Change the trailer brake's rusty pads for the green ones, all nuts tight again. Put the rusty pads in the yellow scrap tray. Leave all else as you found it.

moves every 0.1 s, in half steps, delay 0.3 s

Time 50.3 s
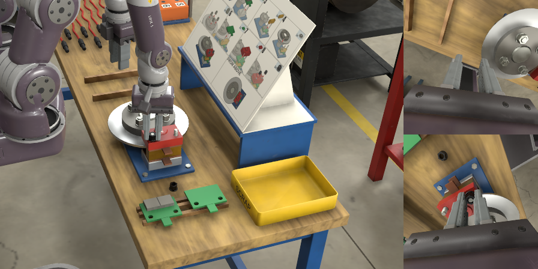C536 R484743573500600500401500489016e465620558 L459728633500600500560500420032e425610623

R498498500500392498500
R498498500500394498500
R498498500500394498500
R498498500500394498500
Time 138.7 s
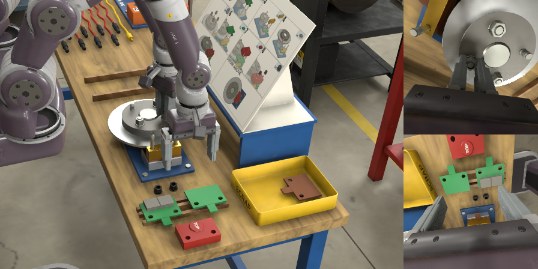C536 R505732536500600500407500464094e472613532 L491745601500600500421500561019e449631605

L498494500500394498500
L498496500500396498500
L498498502500402500500
L498498502500440500500
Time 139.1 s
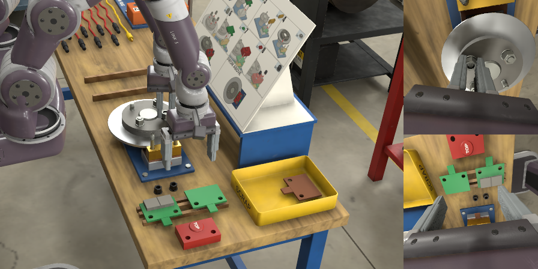C536 R505731536500600500407500464094e472613532 L491745601500600500401500483019e449631605

L498498500500480500500
hold
hold
L498486502
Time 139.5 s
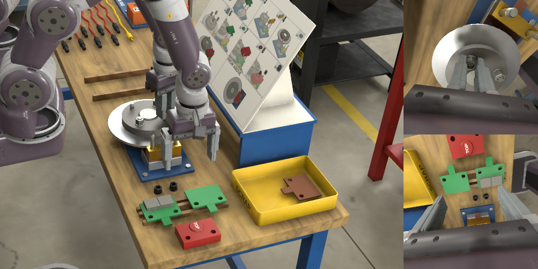C536 R505732536500600500407500464094e472613532 L491744601500600500426500433019e449631605

L495472503500502498500
L488458512500518500500
L476454525500538500500
L459466547500566500500
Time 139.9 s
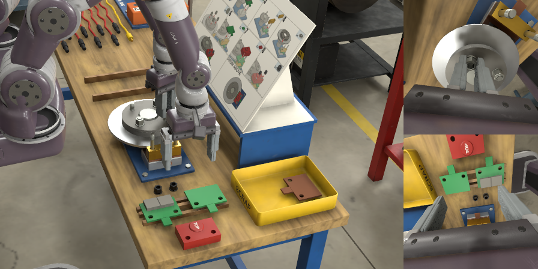C536 R505732536500600500407500464094e472613532 L491743601500600500426500433019e449631605

L444484569500588502500
L436502578500596502500
L434516579502596502500
L432528577502600500500
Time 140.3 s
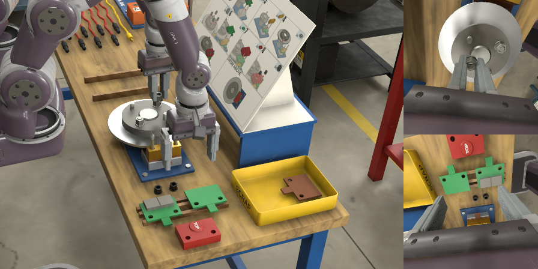C536 R505732536500600500407500464094e472613532 L485735609501600500406501466019e442623609

L437538572502598500500
L444552567502598500500
L451566558502596502500
L464576541502584500500
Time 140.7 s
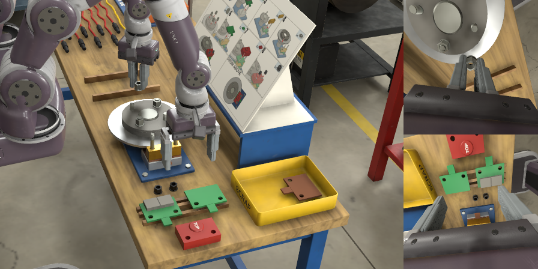C536 R505731536500600500407500464094e472613532 L471739626501600499408501539019e438620619

L478578523500566500500
L488566510500538500500
L495550503
L498534500
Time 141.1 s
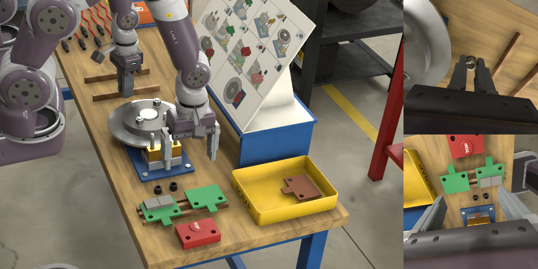C536 R505731536500600500407500464094e472613532 L462755637500600499453500588019e441629629

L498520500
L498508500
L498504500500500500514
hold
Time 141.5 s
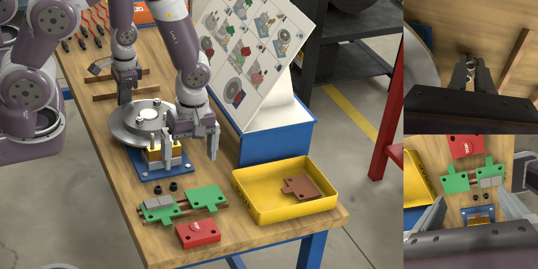C536 R505731536500600500407500464094e472613532 L461765638499600500462500593019e447639632

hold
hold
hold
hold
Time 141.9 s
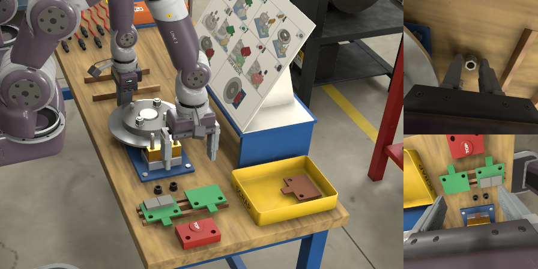C536 R505731536500600500407500464094e472613532 L461766638500600500462500593033e447640632

L498486500
L498468500500504498500
L498446498500522498500
L498430498500546500500
L501426494500574502500
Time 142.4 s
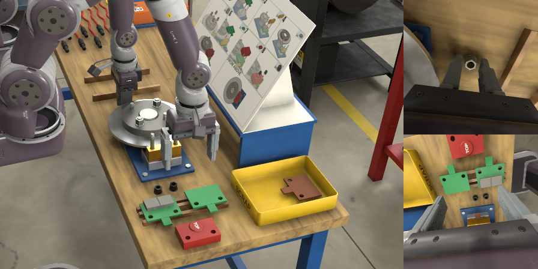C536 R505731536500600500407500464094e472613532 L461765638500600500462500593033e447639632

L502426488500596502500
L505428480500606500500
L508434471500606500500
L512442459500608502500
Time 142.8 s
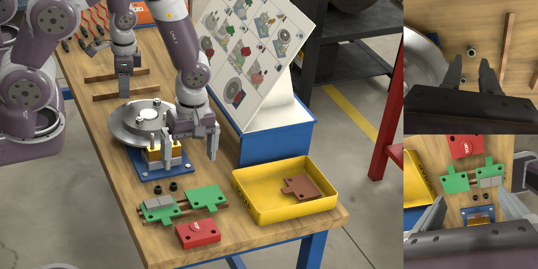C536 R505731536500600500407500464094e472613532 L461751637500600500496500600033e440627629

L515452450500608502500
L519464440500608500500
L520476434500608500500
L520490430500608502500
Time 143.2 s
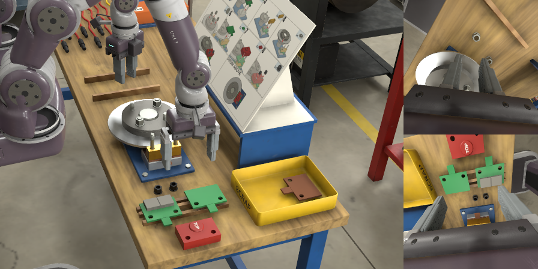C536 R505731536500600500407500464094e472613532 L464737631500600500569500572033e432617622

L520500428498608502500
L522508428498606500500
L522516430498606500500
L520520434498602500500
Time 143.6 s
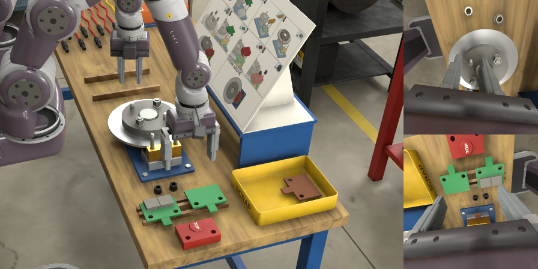C536 R505731536500600500407500464094e472613532 L468731616500600501600500498033e431614614

L516520442498590500500
L512516457498566500500
L506510475498540500500
L502506488498520500500
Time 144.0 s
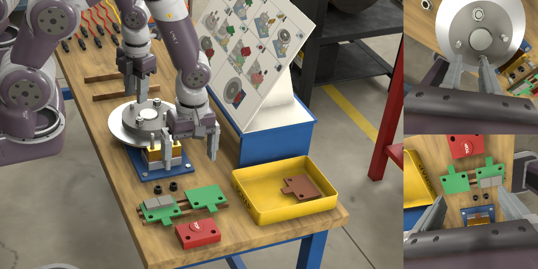C536 R505731536500600500407500464094e472613532 L473734601500600501568501427033e436618605

hold
hold
hold
L498506502
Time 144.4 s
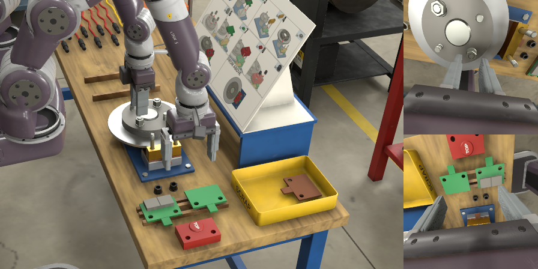C536 R505731536500600500407500464094e472613532 L475737595500600501538501408033e438621601

L500516502
L500528500
L500534500
L498530500
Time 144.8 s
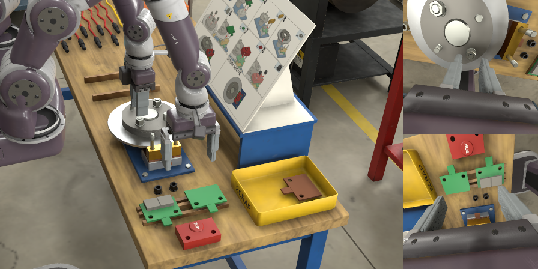C536 R505731536500600500407500464094e472613532 L475737595500600500538500408033e439621601

L496520501
L498510502
hold
L498500500
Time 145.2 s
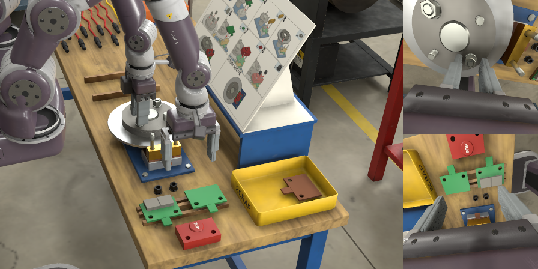C536 R505732536500600500407500464094e472613532 L476745595499600500538501408033e443626600

L498498500500500498468
hold
hold
hold
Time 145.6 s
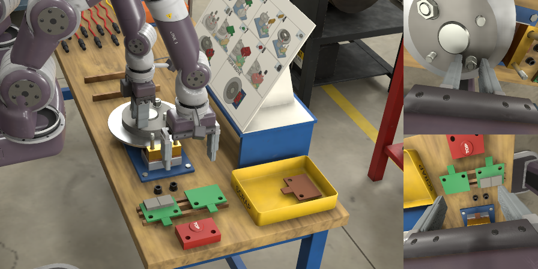C536 R505731536500600500407500464094e472613532 L476746595500600500538500408033e443627600

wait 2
L498498500498456500500
L498498500498412500500
L498498500500400500500
L498498500500400498500
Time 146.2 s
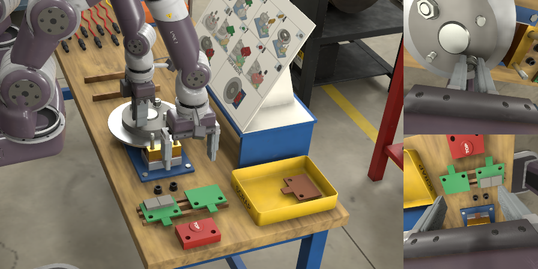C536 R505731536500600500407500464094e472613532 L476746595500600501538500408019e443627600

L498498500500398498500
L498498500500398500500
L498498500500398500500
L498498500500398498500
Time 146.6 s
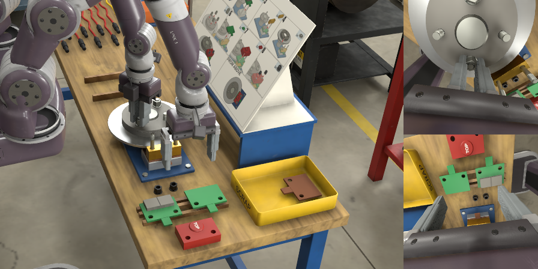C536 R505731536500600500407500464094e472613532 L476746595500600500590500456019e443627600

L498498500500400498500
L498498500500400500500
L498498500500398500500
L498498500500398498500
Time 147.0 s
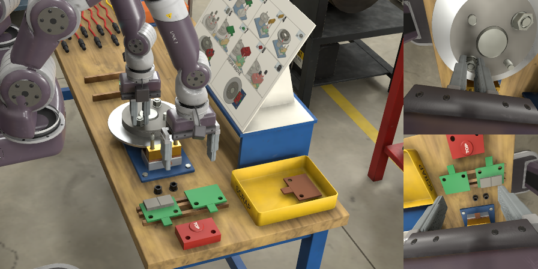C536 R505731536500600500407500464094e472613532 L476746595500600500597500523019e443627600

L498498500500398498500
L498498500500398498500
L498498500500400498500
L498498500500398498500
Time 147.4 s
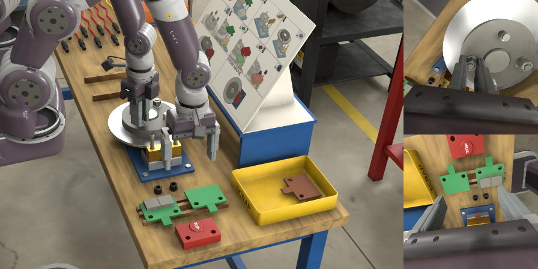C536 R505731536500600500407500464094e472613532 L476746595500600500545500589019e443627600

L498498500500398500500
L498498500500400500500
L498498500500400498500
L498498500500398498500
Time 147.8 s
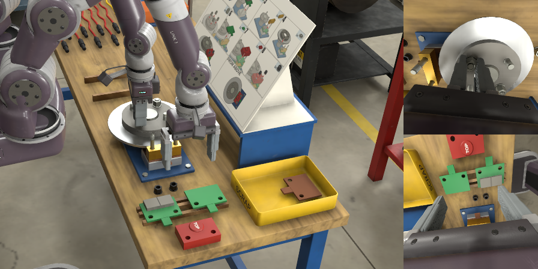C536 R505731536500600500407500464094e472613532 L476746595500600500469500595019e443627600

L498498500500398498500
L498498500500400498500
L498498500500400498500
L498498500500398498500
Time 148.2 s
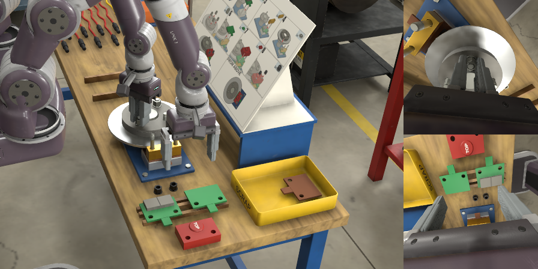C536 R505731536500600500407500464094e472613532 L476746595500600500411500545019e443627600

L498498500500400498500
L498498500500400498500
L498498500500400498500
L498498500500406498513
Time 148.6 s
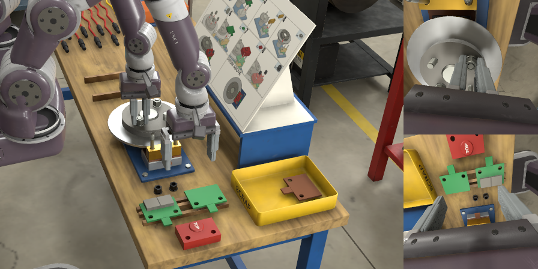C536 R505731536500600500407500464094e472613532 L476746595500600500405500470019e443627601

L498498500500442498500
L498498500500492500500
L498500500500546500500
L498500502500588500500
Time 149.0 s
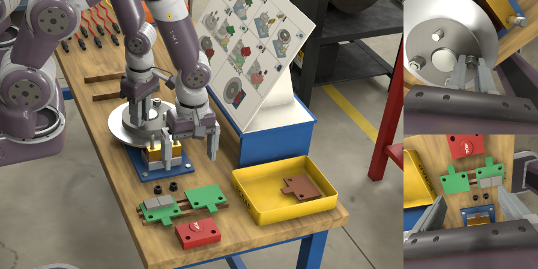C536 R505731536500600500407500464094e472613532 L476746595500600500451500413032e443627601

L498498502500606500500
Re498500500 L498498502500608500500e506496499
L498498500500608500500
L498498500500608500500
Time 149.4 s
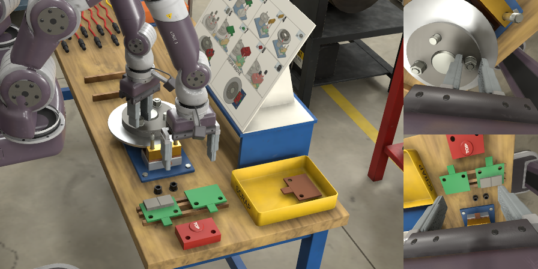C536 R505731536500600500407500464094e472613532 L476746595500600500429500429032e443627600

L498498502500608500500
L498500502500608500500
L498500502500608500500
L498498500500608502500
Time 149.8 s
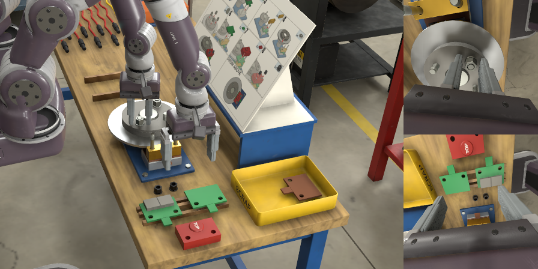C536 R505732536500600500407500464094e472613532 L476746595500600500400500505032e443627600

L498498500500608502500
L498498502500608500500
L498498502500608500500
L498498502500608500500
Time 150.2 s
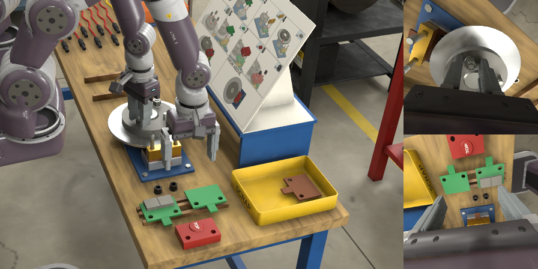C536 R505731536500600500407500464094e472613532 L476746595500600500437500578032e443627600

L498498500500608500500
L496498499500608500500
L498500502500608500500
L498500502500608500500
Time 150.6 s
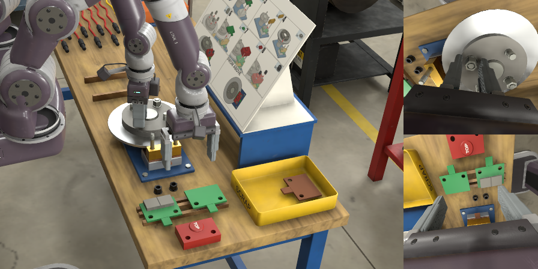C536 R505731536500600500407500464094e472613532 L476746595500600500516500599032e443627600

L498498502500608500500
L498498500500608500500
L498498500500608500500
L498498502500606500500
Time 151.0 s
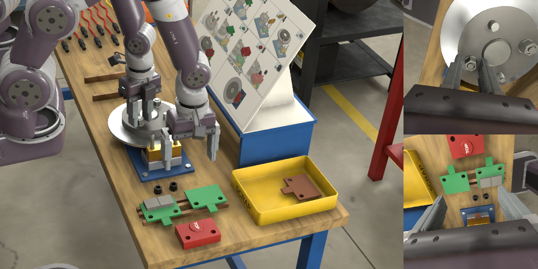C536 R505731536500600500407500464094e472613532 L476746595500600500584500555032e443627600

L498498502500608500500
L498498500500604500500
L498498500500584500500
L498498502500558498469
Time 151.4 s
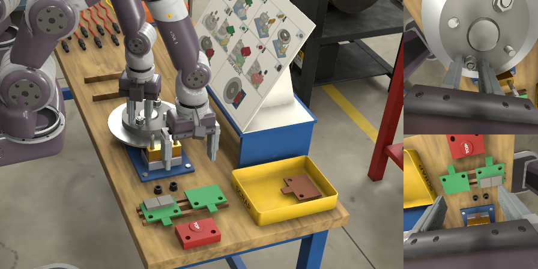C536 R505731536500600500407500464094e472613532 L476746595500600500597500475032e443627601

L498500502500530498500
L498500502500512500500
hold
L498498500
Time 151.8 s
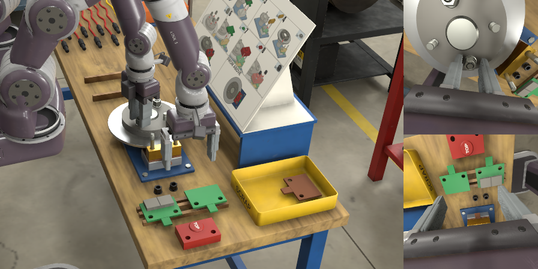C536 R505732536500600500407500464094e472613532 L476746595500600500563500422032e443627600

hold
hold
hold
hold
L498498500500454498500
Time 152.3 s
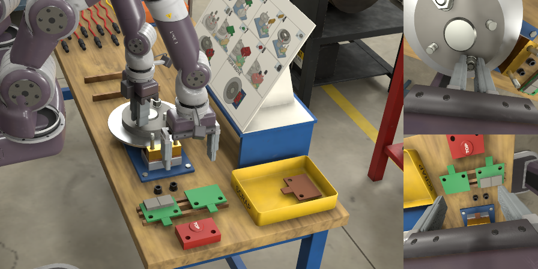C536 R505731536500600500407500464094e472613532 L476746595500600500559500419019e443627600

L498498500500410498500
L498498500500398500500
L498498500500396500500
L498498500500394498500
L498498500500396498500
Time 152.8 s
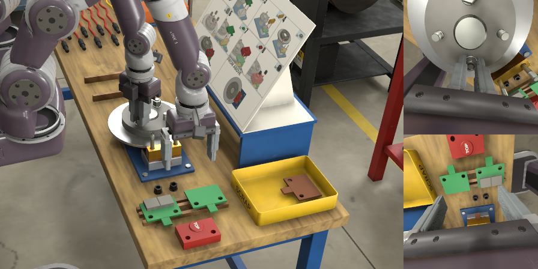C536 R505731536500600500407500464094e472613532 L476746595500600500587500451019e443627600

L498498500500396500500
L498498500500396500500
L498498500500396498500
L498498500500396498500
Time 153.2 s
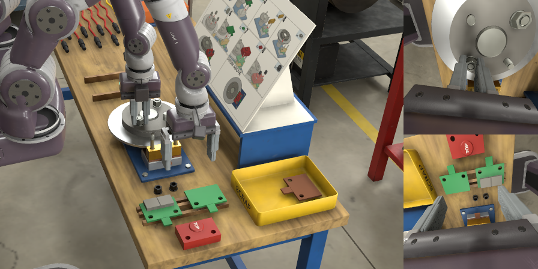C536 R505731536500600500407500464094e472613532 L476746595500600500595500530019e443627600

L498498500500396498500
L498498500500396498500
L498498500500396498500
L498498500500396498500
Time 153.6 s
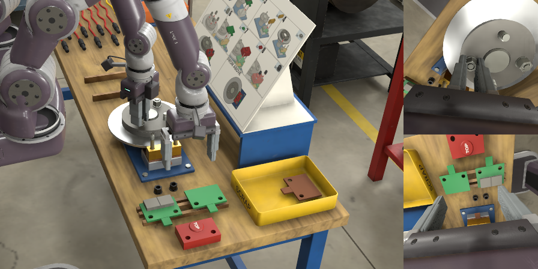C536 R505731536500600500407500464094e472613532 L476746595500600500545500589019e443627600

L498498500500396498500
L498498500500396498500
L498498500500396498500
L498498500500396498500
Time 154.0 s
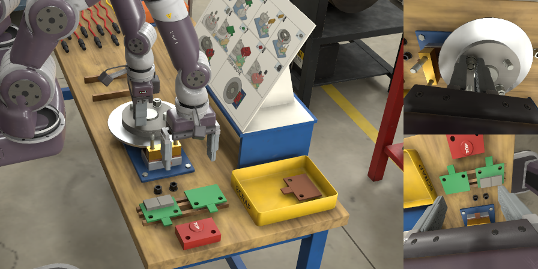C536 R505731536500600500407500464094e472613532 L476746595500600500466500594019e443627600

L498498500500396498500
L498498500500396498500
L498498500500396498500
L498498500500396498500
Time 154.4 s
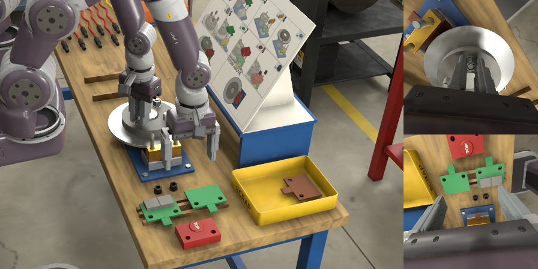C536 R505731536500600500407500464094e472613532 L476746595500600500409500541019e443627600

L498498500500396498500
L498498500500396498500
L498498500500396498500
L498498500500402498513
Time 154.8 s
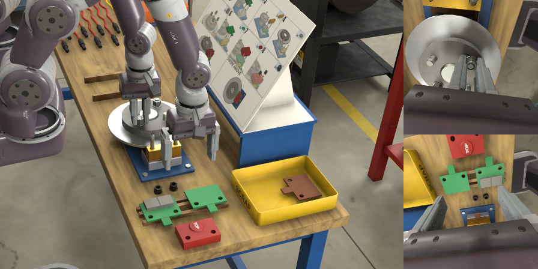C536 R505731536500600500407500464094e472613532 L476746595500600500407500462019e443627601

L498498500500442498500
L498498500500490500500
L498498500500546500500
L498498502500590500500
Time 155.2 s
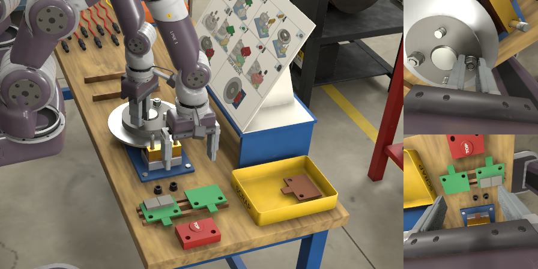C536 R505731536500600500407500464094e472613532 L476746595500600500456500410032e442627601

L498498502500606500500
L498498502500608500500
L498498502500608500500
L498500500500608500500
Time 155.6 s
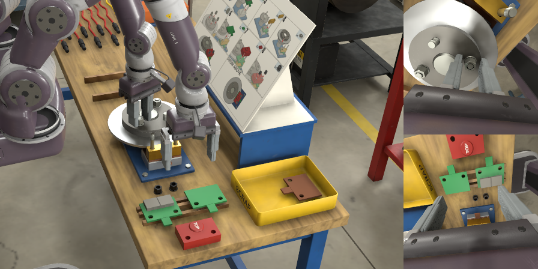C536 R505731536500600500407500464094e472613532 L476746595500600500422500437032e442627601

L498500500500608500500
L498498502500608500500
L498498502500608500500
L496498501500608502500
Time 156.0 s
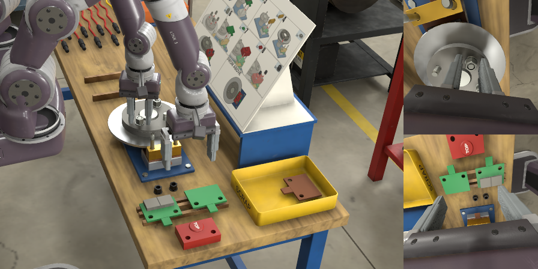C536 R505731536500600500407500464094e472613532 L476746595500600500401500515032e442627600

L496498501500608502500
L498498500500608500500
L498500500500608500500
L498500502500608500500
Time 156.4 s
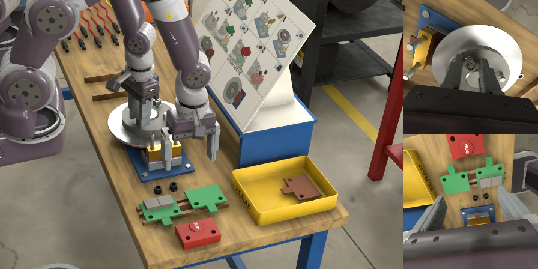C536 R505731536500600500407500464094e472613532 L476746595500600500445500584032e442627600

L498498502500608500500
L498498500500608500500
L498498500500608500500
L498498502500608500500
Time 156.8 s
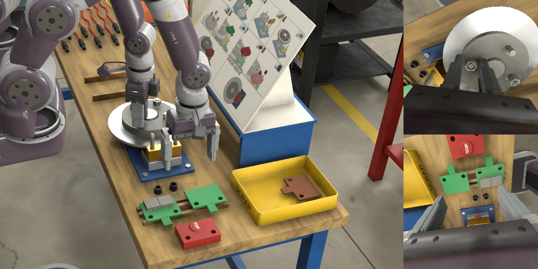C536 R505731536500600500407500464094e472613532 L476746595500600500525500597032e442627601

L498498502500608500500
L498498502500608500500
L498498500500610500500
L498498500500610500500
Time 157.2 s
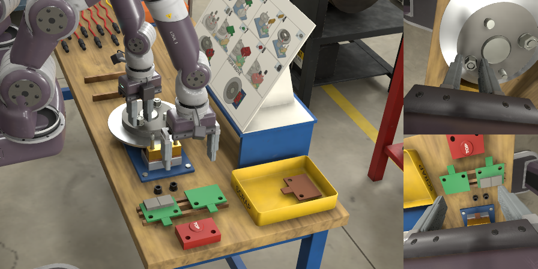C536 R505731536500600500407500464094e472613532 L476746595500600500583500555032e442627601

Re498500500 L498500502500608500500e507498497
L498500502500604500500
L498498502500582500500
L498498500500556498469
